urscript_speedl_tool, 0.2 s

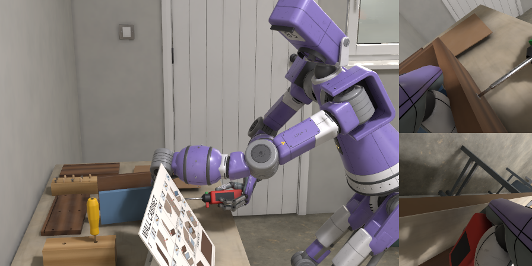R 64 739 1663, -97 14 -18, 22 55 -80, 34, tips -1 21 121, 22 66 125, 6 74 126, -14 67 121. L -114 748 1615, 0 100 1, 16 1 -99, 10, tips 12 -34 124, 20 -59 125, 4 -59 125, -12 -58 121. Base. Camera 791, 0 29 96, 100 1 0

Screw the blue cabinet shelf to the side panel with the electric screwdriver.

speedl(in_tool([0.000, 0.001, 0.005, 0.00, 0.00, 0.00]), a=5) # right
rq_move(204) # right
set_thumb([0.000, 0.000, 0.000]) # right
set_index([0.000, 0.000, 0.000]) # right
set_middle([0.000, 0.000, 0.000]) # right
set_ring([0.000, 0.000, 0.000]) # right
speedl(in_tool([0.000, 0.000, 0.000, 0.00, 0.00, 0.00]), a=5) # left
rq_move(255) # left
set_thumb([0.000, 0.000, 0.000]) # left
set_index([0.000, 0.000, 0.000]) # left
set_middle([0.000, 0.000, 0.000]) # left
set_ring([0.000, 0.000, 0.000]) # left
set_base([0.000, 0.000, 0.00])
